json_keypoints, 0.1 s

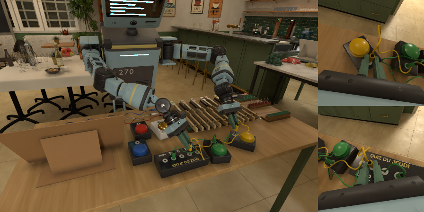R 682 120 93, 59 39 -71, 54 -84 -1, 13. L 625 421 96, 71 1 -70, 2 -100 0, 13. Base. Camera 1207 -208 602, -84 29 -47, 32 95 2
{"right": {"points": [611.9, 73.0, 177.9, 673.5, 133.4, 93.0, 691.2, 106.0, 92.6]}, "left": {"points": [539.9, 419.7, 180.9, 625.2, 405.1, 96.3, 624.7, 437.7, 96.3]}, "base": [0.0, 0.0, 0.000]}

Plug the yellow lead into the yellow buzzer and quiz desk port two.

{"right": {"points": [611.5, 72.7, 178.6, 676.4, 127.7, 93.4, 687.3, 110.8, 93.1]}, "left": {"points": [539.5, 419.9, 177.9, 624.7, 411.8, 93.1, 624.3, 431.7, 93.2]}, "base": [0.0, 0.1, 0.000]}
